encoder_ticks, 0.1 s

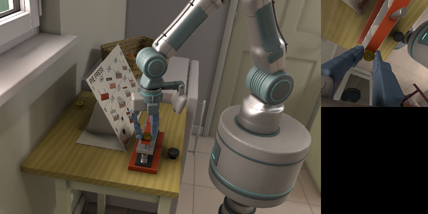R joints -29 23 118 1 45 -78, 414 215 143, -9 -3 -100, -96 -27 9, 28. Torso joints 170. Base. Camera 348 1070 710, 5 -88 -47, -99 -11 11
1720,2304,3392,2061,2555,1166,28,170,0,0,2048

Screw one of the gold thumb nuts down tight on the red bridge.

1728,2300,3399,2112,2532,1474,19,170,0,0,2048
